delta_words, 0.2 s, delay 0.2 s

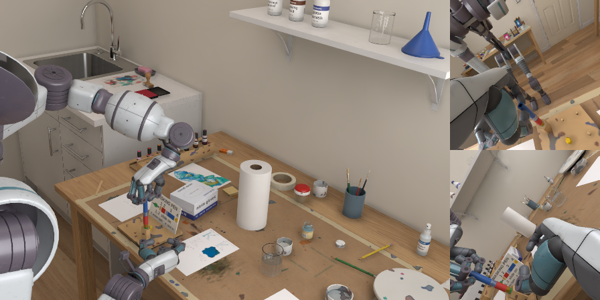R -155 997 1357, -17 4 98, 98 6 17, 21, tips 24 29 133, 25 87 135, 8 55 93. L -214 928 1459, -7 100 -3, 70 7 71, 6, tips 25 -39 133, 27 -76 135, 9 -56 79. Base. Camera 1854, 2 44 90, 100 -5 0

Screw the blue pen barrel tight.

R up 1 tipaway 0 open 1t500500500i500500500m500500500 L right 3 up 2 away 2 ccw 48 tipright 1 open 1t500499500i500499500m500500511 B500500500
